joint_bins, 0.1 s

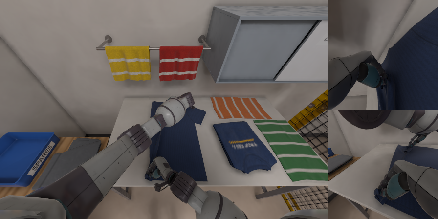R joints -3 30 -45 130 2 -52 63, 321 78 47, -5 57 -82, 100 9 0, 0, tips 18 47 153, 30 60 154, 6 63 154. L joints 57 -6 -55 49 -17 -86 45, 818 -30 52, -4 57 -82, -99 -15 -5, 0, tips 20 -51 154, 29 -67 156, 4 -61 155. Torso joints 563. Base. Head 0 46. Camera 116 0 764, 69 0 -72, 0 -100 0

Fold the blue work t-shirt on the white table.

128 128 128 128 128 128 128 1 128 128 128 128 128 128 128 128 128 128 128 128 128 128 128 128 0 128 128 128 128 128 128 128 128 128 128 128 128 128 128 128
